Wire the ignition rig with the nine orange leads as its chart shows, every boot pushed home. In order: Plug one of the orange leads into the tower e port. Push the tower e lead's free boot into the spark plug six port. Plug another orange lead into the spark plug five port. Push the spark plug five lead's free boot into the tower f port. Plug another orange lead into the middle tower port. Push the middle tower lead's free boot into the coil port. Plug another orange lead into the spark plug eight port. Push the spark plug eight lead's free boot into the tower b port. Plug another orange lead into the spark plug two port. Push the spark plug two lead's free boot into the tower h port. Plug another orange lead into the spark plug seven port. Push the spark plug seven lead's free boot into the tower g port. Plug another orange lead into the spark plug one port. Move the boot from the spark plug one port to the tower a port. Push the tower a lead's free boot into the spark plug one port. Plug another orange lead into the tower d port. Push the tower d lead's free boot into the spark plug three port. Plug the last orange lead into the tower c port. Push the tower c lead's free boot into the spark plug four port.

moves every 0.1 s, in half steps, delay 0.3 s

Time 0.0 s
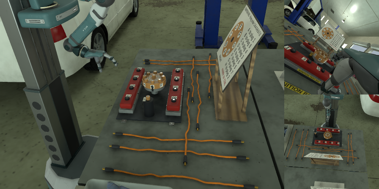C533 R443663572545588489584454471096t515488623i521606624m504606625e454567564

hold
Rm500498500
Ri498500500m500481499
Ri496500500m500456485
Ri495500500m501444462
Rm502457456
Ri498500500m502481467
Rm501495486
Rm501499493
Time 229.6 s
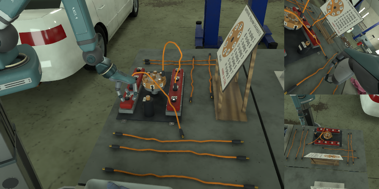C533 R476652474500599490599501511016t515525624i515569626m506543575e427514472

B500500532
B500500549
R499500501500500500500 B500500561
R499500501 B500500569
B500500572
B500500570
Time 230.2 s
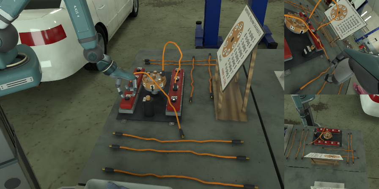C533 R476652484501600490598501519016t515525624i515569626m506543575e427514478

B500500563
B500500552
B500500538
B500500520
R501500499 B504500509
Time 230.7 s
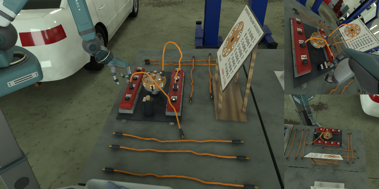C533 R467652515504600491590501544016t515525624i515569626m506543575e421514498

B513500512
B525501524
B538501538
B549502548
R502500504 B558503557
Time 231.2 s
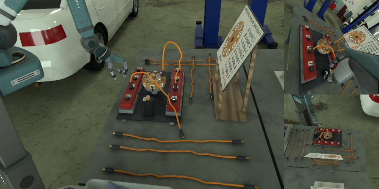C533 R465652523504600491587501550016t515525624i515569626m506543575e421514502

R500500503 B563504563
B567504566
B567504566
B565504564
B559503559
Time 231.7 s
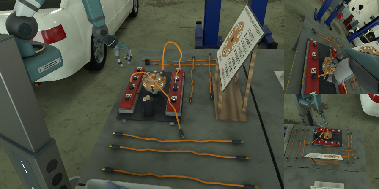C533 R469652563506600492576501565016t515525624i515569626m506543575e429513534

B552503551
B542502542
B531501530
B517501516
R500498494
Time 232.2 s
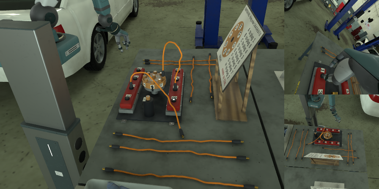C533 R464652615507600493558501581016t515525624i515569626m506543575e431513579

hold
hold
hold
hold
hold
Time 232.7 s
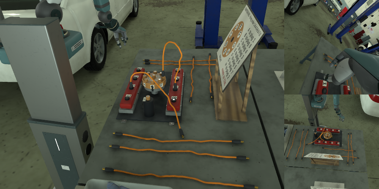C533 R462652623508600494555501583016t515525624i515569626m506543575e431513585

R501500499
hold
hold
hold
R506498487500504500500 B500500500
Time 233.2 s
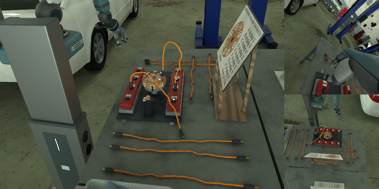C533 R462652623508600494555501583016t515525624i515569626m506543575e431514585

R517496472499508501500
R529492456499514501500
R538490440499518501500
R547486421499524501500
R556484405497526500500
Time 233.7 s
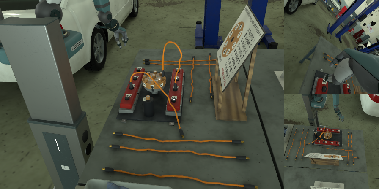C533 R464652620507600493558502581016t515525624i515569626m506543575e433513582

R562480392496528499500
R563478382494530497500
R563474376493528496500
R560474374490524493500
R558476369488520492500
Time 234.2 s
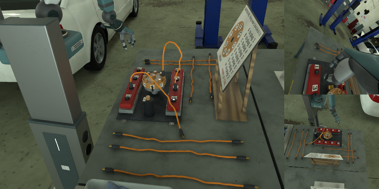C533 R476648597505599490575503566016t515525624i515569626m506543575e437508567

R557482368487518491500
R555492367485516489500
R557502368485516489500
R558514369485516492500
R558528372486516495500
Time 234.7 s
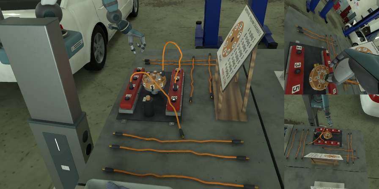C533 R489642569507598482586503551016t515525624i515569626m506543575e438505554

R560538376486516495500
R561546378488514495500
R559552381488514495500
R557558382490514496500
R553562384491514498500
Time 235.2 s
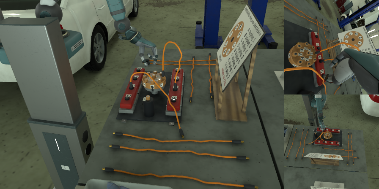C533 R505648535509595469593504537016t515525624i515569626m506543575e451513537

R551564387490512499500
R549568388491510498500
R546570388491510498500
R544574389493510499500
R541574392493510499500
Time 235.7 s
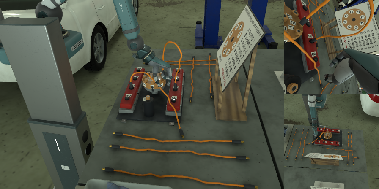C533 R519664506506592461597505525016t515525624i515569626m506543575e463531521

R534572402493508499500
R529568413493508499500
R525562431
R518554447496504499500
R512544465
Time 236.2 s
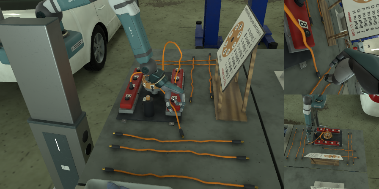C533 R529682479502589455598506516016t515525624i515569626m506543575e468553508

R506532481
R501518493
hold
R500500500500500500500
hold
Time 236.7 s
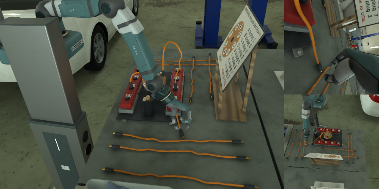C533 R533694469501588453599507513016t515525624i515569626m506543575e469565503

hold
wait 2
R499506510499496499500
R497512519496494499500
R495524520496494499500
R498532514496496499500
